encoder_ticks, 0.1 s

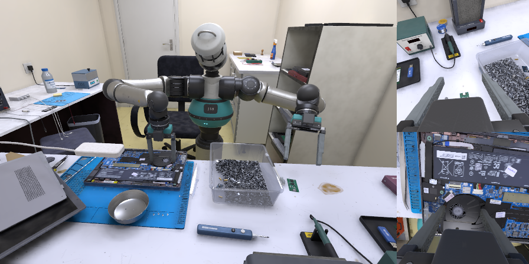R joints 100 53 -94 114 97 -92 60, 371 -176 30, -1 0 -100, 0 -100 0, 73. L joints 39 73 -17 120 71 -71 21, 472 282 127, 72 -20 -66, -27 -96 0, 79. Torso joints 24. Camera 992 -1 472, -89 -6 -46, -7 100 1
3182,2652,983,3341,3154,1005,2734,73,2491,2875,1850,3413,2861,1241,2291,79,24

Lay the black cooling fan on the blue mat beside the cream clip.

3183,2652,984,3340,3155,1003,2731,68,2492,2875,1849,3413,2861,1240,2291,79,24
